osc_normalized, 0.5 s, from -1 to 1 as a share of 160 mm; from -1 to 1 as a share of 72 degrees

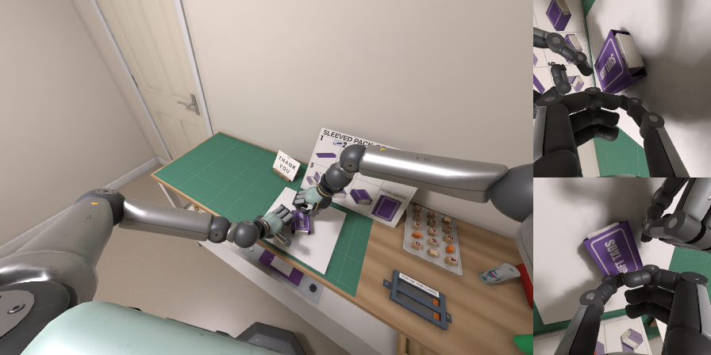R 568 -45 75, 5 28 -96, 19 94 29, 0, tips 0 -1 145, 23 11 108, 0 12 109, -23 11 108. L 524 25 45, 66 -46 -60, -49 34 -80, 0, tips 0 0 145, 23 -11 108, 0 -12 109, -23 -11 108. Base. Camera 137 17 666, 70 15 -70, 21 -98 0

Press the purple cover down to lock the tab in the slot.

[-0.080, -0.335, 0.410, 0.178, -0.067, -0.147, 1.00, 0.000, 0.000, 0.000, 0.000, 0.000, 0.000, 0.000, 0.000, 0.000, 0.000, 0.000, 0.000, -0.212, 0.280, 0.494, 0.051, 0.071, 0.000, 1.00, 0.000, 0.000, 0.000, 0.000, 0.000, 0.000, 0.000, 0.000, 0.000, 0.000, 0.000, 0.000, 0.000, 0.000, 0.000]
